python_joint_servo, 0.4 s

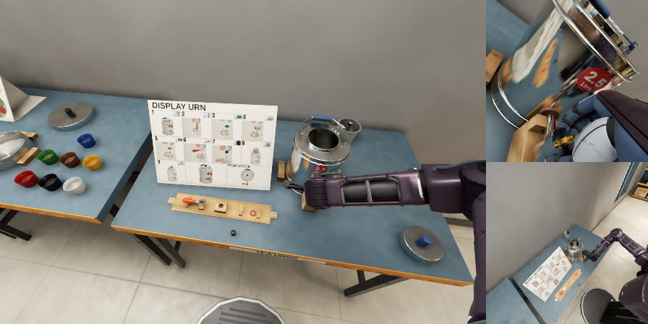R joints 83 36 -124 109 29 -78 122, 490 -165 98, 5 -8 -100, 90 -44 8, 25, tips 12 18 104, 20 56 106, 5 55 105, -8 34 49, -18 34 44. Torso joints 757. Base. Camera 126 8 672, 62 10 -78, 15 -99 0
arm.servo_j([1.443, 0.633, -2.159, 1.909, 0.512, -1.358, 2.134])
arm.gripper.move(0.025)
arm.move_thumb(0.012, 0.018, 0.104)
arm.move_index(0.020, 0.056, 0.106)
arm.move_middle(0.005, 0.055, 0.105)
arm.move_ring(-0.008, 0.034, 0.049)
arm.move_little(-0.018, 0.034, 0.044)
torso.move(0.757)
base.move(0.000, 0.000, 0.000)

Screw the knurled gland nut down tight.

arm.servo_j([1.605, 0.358, -2.374, 1.741, 0.985, -1.409, 2.577])
arm.gripper.move(0.010)
arm.move_thumb(0.015, 0.036, 0.100)
arm.move_index(0.019, 0.045, 0.103)
arm.move_middle(0.005, 0.048, 0.102)
arm.move_ring(-0.009, 0.035, 0.047)
arm.move_little(-0.018, 0.035, 0.044)
torso.move(0.754)
